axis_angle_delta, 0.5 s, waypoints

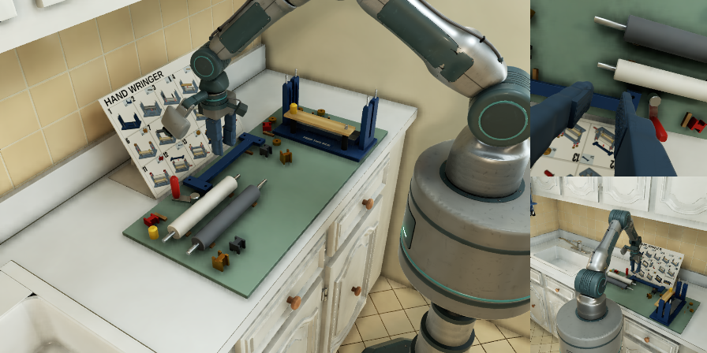R 656 -93 140, 0 0 -100, 39 92 0, 32. Base. Camera 290 936 852, 18 -78 -60, -98 -22 -2

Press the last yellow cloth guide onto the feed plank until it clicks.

position: 8.5 17.8 -3.6; rotation: 0.06 0.05 1.00 2.4
base: 0.0 0.0 0.0
